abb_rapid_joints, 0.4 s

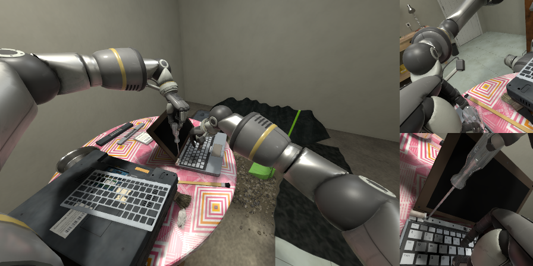R joints 113 -2 -76 68 68 -59 -2, 732 211 75, 0 0 -100, 36 93 0, 7, tips 13 25 105, 13 53 106, 6 37 62, -8 34 55, -18 33 50. L joints -31 128 66 76 145 -90 -74, 682 266 193, -33 0 -95, 13 99 -4, 7, tips 13 -25 104, 14 -52 105, 5 -38 52, -9 -36 47, -18 -35 43. Torso joints 72. Camera 367 35 461, 72 32 -61, 40 -91 0
T_ROB_R: MoveAbsJ [113.2,-1.9,-76.4,68.5,67.9,-58.6,-2.1], vmax, fine, tool0;
T_ROB_R: g_MoveTo 7.2;
T_ROB_R: Set_thumb [12.7,25.2,104.6];
T_ROB_R: Set_index [12.9,53.1,105.7];
T_ROB_R: Set_middle [5.6,36.8,61.8];
T_ROB_R: Set_ring [-8.4,34.2,55.2];
T_ROB_R: Set_little [-18.1,33.1,50.1];
T_ROB_L: MoveAbsJ [-31.3,128.1,65.9,75.6,145.0,-90.0,-74.0], vmax, fine, tool0;
T_ROB_L: g_MoveTo 6.9;
T_ROB_L: Set_thumb [13.3,-25.4,103.7];
T_ROB_L: Set_index [14.2,-51.5,105.3];
T_ROB_L: Set_middle [5.5,-38.3,52.4];
T_ROB_L: Set_ring [-8.7,-36.0,47.1];
T_ROB_L: Set_little [-18.3,-34.7,43.0];
Set_torso [72.4];

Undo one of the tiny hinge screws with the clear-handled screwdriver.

T_ROB_R: MoveAbsJ [113.3,-2.0,-76.3,68.4,67.9,-58.7,-2.1], vmax, fine, tool0;
T_ROB_R: g_MoveTo 7.0;
T_ROB_R: Set_thumb [13.0,25.8,104.2];
T_ROB_R: Set_index [12.7,53.3,105.8];
T_ROB_R: Set_middle [5.6,36.7,61.9];
T_ROB_R: Set_little [-17.9,33.2,50.2];
T_ROB_L: MoveAbsJ [-31.3,127.5,65.6,75.9,144.8,-89.2,-73.4], vmax, fine, tool0;
T_ROB_L: g_MoveTo 0.0;
T_ROB_L: Set_thumb [15.9,-41.9,98.0];
T_ROB_L: Set_index [15.8,-35.0,98.8];
T_ROB_L: Set_middle [5.4,-38.3,52.3];
T_ROB_L: Set_ring [-9.0,-35.5,46.9];
T_ROB_L: Set_little [-17.8,-34.0,43.8];
